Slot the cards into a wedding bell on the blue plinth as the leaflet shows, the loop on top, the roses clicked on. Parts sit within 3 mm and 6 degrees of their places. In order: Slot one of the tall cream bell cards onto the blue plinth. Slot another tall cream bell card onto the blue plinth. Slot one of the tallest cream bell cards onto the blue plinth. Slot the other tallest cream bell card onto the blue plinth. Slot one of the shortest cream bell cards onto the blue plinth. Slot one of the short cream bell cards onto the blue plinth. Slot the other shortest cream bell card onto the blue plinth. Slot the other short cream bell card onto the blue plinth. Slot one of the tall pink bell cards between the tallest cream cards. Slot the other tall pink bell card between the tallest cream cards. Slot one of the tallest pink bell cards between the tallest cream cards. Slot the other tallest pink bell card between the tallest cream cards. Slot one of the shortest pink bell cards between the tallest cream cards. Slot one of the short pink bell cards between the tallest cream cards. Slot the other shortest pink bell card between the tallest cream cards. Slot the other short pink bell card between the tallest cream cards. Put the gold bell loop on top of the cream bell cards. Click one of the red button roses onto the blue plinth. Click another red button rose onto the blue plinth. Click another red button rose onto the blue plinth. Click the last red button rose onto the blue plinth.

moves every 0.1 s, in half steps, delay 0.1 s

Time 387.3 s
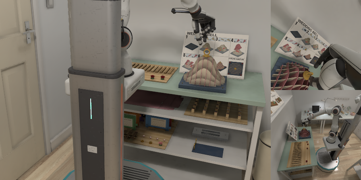C520 R598584694522598498561488579020t522538676i522595678m509562605r486557594l470556585e488479618

R468500500499516502500
R468500498499516502500
R468500498499516502500
R464500499499518502500
R462502498499522502500
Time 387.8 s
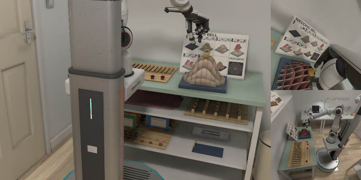C520 R588584693519598495574489567020t522538676i522595678m509562605r486557594l470556585e481478614

R462500498500522500500
R462502498499522502500
R462502498501522503500
R461502500501522503500
R444508502499534504500
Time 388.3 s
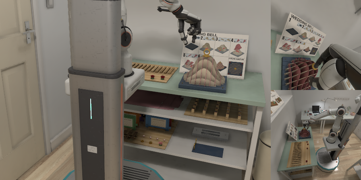C520 R579585693517598492585489552020t522538676i522595678m509562605r486557594l470556585e477478611

R421516504500552504500
R410522510500564504500
R409528514500568504500
R413538520500570504500
R418542522502570507500
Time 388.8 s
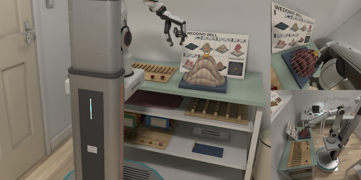C520 R556590695510599488599490498020t522538676i522595678m509562605r486557594l470556585e480478618

R423546526502570507500
R427548527502572505500
R430552531502572505500
R434554532502572505500
R437556533503572503500
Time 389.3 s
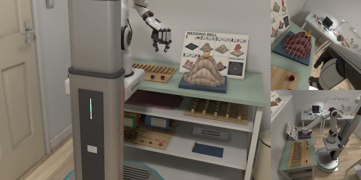C520 R537601701502599489581492442020t522538676i522595678m509562605r486557594l470556585e485483640

R439556536505570504500
R439556534506570502500
R439556534504572501500
R439556534504570501500
R444554534504566501500
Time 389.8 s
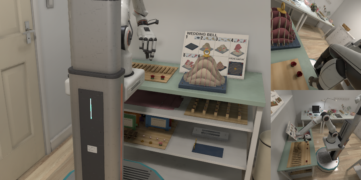C520 R520616711498600493526494404020t522538676i522595678m509562605r486557594l470556585e489495663

R447550531504562501500
R456544526506552502500
R467540519506538502500
R478534513506526502500
R486522508503514503500
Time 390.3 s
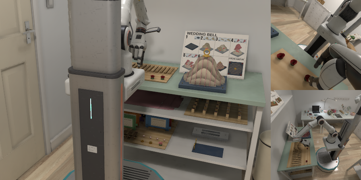C520 R508629719499600495474495403020t522538676i522595678m509562605r486557594l470556585e493506674

R495510502503506503500
hold
hold
hold
hold
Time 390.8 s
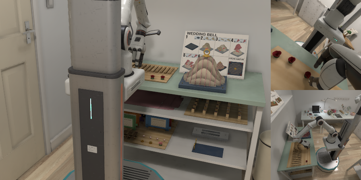C520 R506632720498600497468496405020t522538676i522595678m509562605r486557594l470556585e493507675

hold
R501498498
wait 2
R504516495
R505534493
R502536494
R501528496
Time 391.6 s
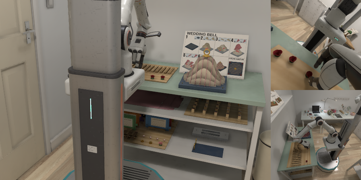C520 R507637720498600497468496405020t522538676i522595678m509562605r486557594l470556585e494509678

R501522496
R501518498
R501510498
hold
hold
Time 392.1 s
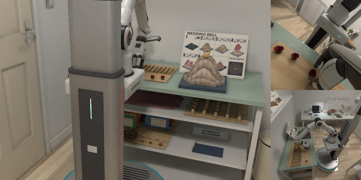C520 R507642720498600497468496405020t522538676i522595678m509562605r486557594l470556585e495512679

hold
Rt500504500i500496500
hold
Ri500496500
Rt500503500i500495500
hold
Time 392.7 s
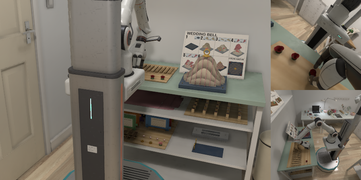C520 R507642720498600497468496405014t522542676i522591678m509562605r486557594l470556585e495511679

Rt499503500i500495500
Rt500498501i500499500
Rt500502500i500496499m500500499r500500498l500500499
Rt501504499i501496498m500500495r500500496l500500496
Rt501507499i501495499r500500496l501500496
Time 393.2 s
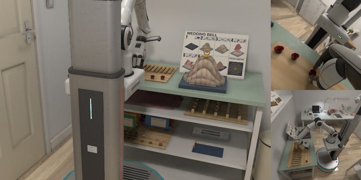C520 R507642720498600497468496405012t521542677i522588678m509562605r486557594l470556584e495511679

R502484494m500500495r500500496l501501496
R511458489t500505499m500500496r500500496l501501496
R528444472500502500500i500497499m500500496r500500496
R549446451500504500500i500497500m500500496r500501497l500501497
R567462434500506500500t499498501i499502501m499500508r500500507l500499507
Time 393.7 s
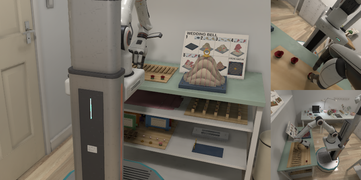C520 R511633716498600497467497406002t522549676i523582677m509562597r486557586l470557578e497504672

R580480422500506500500t499501501i499500501
R586492418497506501500t500502501i500498501
R569494435t500505500i500496500m500500502
R535496466496502499500t500505500i501495500
R506500490497502497500t500505500i501495500
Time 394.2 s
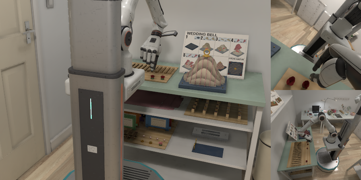C520 R530628698496600498463497407000t522551677i523579678m509562605r486557594l470556585e504498662

Rt500504500i501495500
R498500499t500504500i500496500
R498498499500500500500t499500500i500501500
R485494511500498500500t500494500i499509500
R466488532500496500500t500488500i498514499
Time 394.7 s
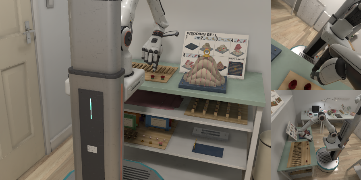C520 R530629698497600497462496407000t521555677i523575679m509562605r486557594l470556585e503499663

R445494552499494497500t500484500i497520501
R432506564499494497500t500487500i499513500
R432514564501494498500
R439514558i500502499
R453518544502496501500
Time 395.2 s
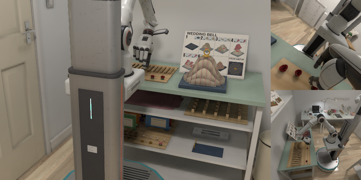C520 R516629711499600496467496406019t521538677i522594678m509562606r486557594l470556585e497503670

R466524532
R481520516
R494508504
hold
R503498499
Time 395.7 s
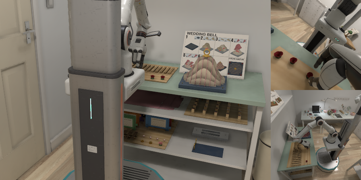C520 R507634719499600496468496405020t521537677i522595678m509562606r486557594l470556585e494507676

hold
R501510498
R498526499
R498530499
R498526499
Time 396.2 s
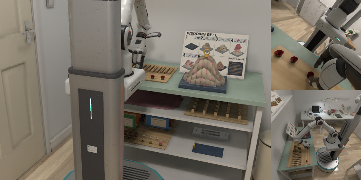C520 R507638719499600496468496405020t521537677i522595678m509562606r486557594l470556585e494510678

R501520498502500501500
R501518498
R501512498
R501504498
hold
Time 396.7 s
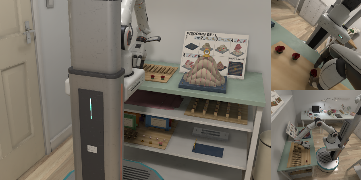C520 R507643720499600497468497405020t521537677i522595678m509562606r486557594l470556585e495512679

hold
Rt500502500
Rt500506500i500496500
hold
Rt500505500i500496500m499500500
Rt500504500i500496500
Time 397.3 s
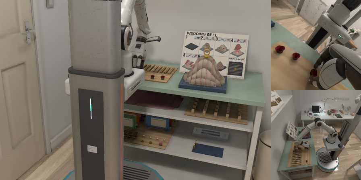C520 R507643720499600497468497405014t521542677i522592678m509562605r486557594l470556585e495512679

Rt500500499i499499500m500500501
Rt500503499i500497499m501500499r500500499l500500499
Rt500504499i500495499m501500496r500500496l500500496
Rt500505499l501500496
R508482490i500496499m500500495r500500496l501501496
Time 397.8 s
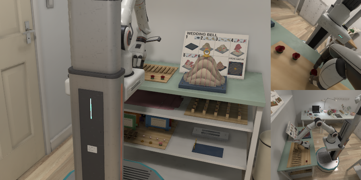C520 R507643720499600497468497405012t521543676i522591678m509562602r486557590l470556581e495512679

R520458478t500505499i500496499m500500495r500500496l501501496
R541450460r500500496
R562460441m500500496r499501497l500501497
R575474429
R580480422i501495499m500501497r499502498
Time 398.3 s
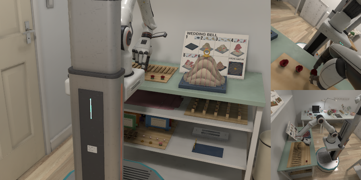C520 R520633708498600498468498405011t521544676i521591678m509562596r486558585l470558577e499502669

R583484419
R586486418
R589486421499500497500
R590486424
R594488430
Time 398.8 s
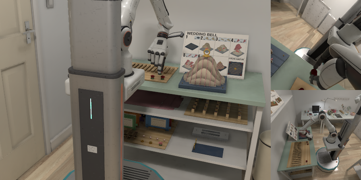C520 R544629687498600499468499405012t521544676i522590678m509563594r486559584l469558576e508496657

R597488433
R601488441
R605490445
R609492452
R611492458
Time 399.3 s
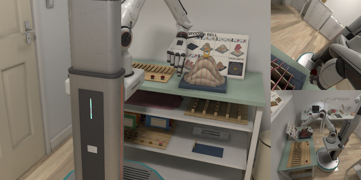C520 R572626671498600499468498405012t521544676i522590678m509563594r486559584l469558576e519499650

R613492465
R613494469
R615494474
R614494478
R611498479
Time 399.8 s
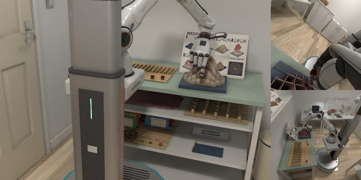C520 R600624664498600498468497405012t521544676i522590678m509563594r486559584l469558576e531507649

R605502479
R588512483
R572522485
R551534490
R533540493
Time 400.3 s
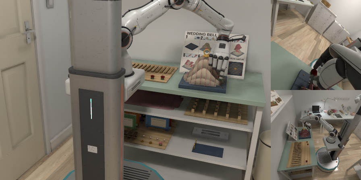C520 R625629659498600498468497405012t521544676i522590678m509563594r486559584l469558576e548526649

R518536498
R506524500
R500514500
R498508499
R498504499
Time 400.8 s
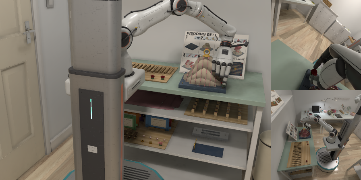C520 R628635659499600498468497405012t521544676i522590678m509563594r486559584l469558576e550531650

R498500499501500498500
hold
hold
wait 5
R496496500
hold
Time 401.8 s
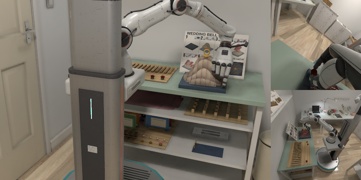C520 R628636659500600498468498405012t521544676i522590678m509563594r486559584l469558576e550531650

hold
hold
R497502497
R495506496
R495508496
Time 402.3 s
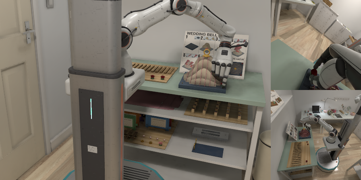C520 R627636659500600498468498405012t521544676i522590678m509563594r486559584l469558576e550531650

R496506499
hold
hold
R498498499t501505499
hold
